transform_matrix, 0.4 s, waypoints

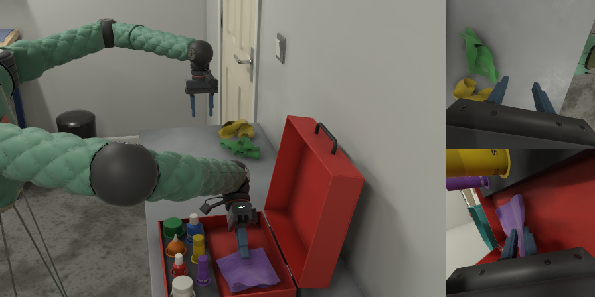R 758 -393 34, 0 -77 -64, 0 64 -77, 13. L 738 254 153, 0 -17 -99, -100 0 0, 50. Base. Camera 532 -1376 831, 15 88 -45, 99 -17 1
right matrix: -1.000 -0.004 -0.003 0.758 0.000 0.641 -0.767 -0.393 0.005 -0.767 -0.641 0.034; gripper: 0.013
left matrix: 0.002 -1.000 -0.002 0.738 -0.985 -0.001 -0.172 0.254 0.172 0.003 -0.985 0.153; gripper: 0.050
base: 0.000 0.000 0.000

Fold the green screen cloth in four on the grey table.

right matrix: -1.000 -0.001 0.001 0.757 -0.001 0.664 -0.747 -0.365 0.001 -0.747 -0.664 0.065; gripper: 0.022
left matrix: 0.002 -1.000 -0.003 0.738 -0.985 -0.001 -0.173 0.255 0.173 0.003 -0.985 0.152
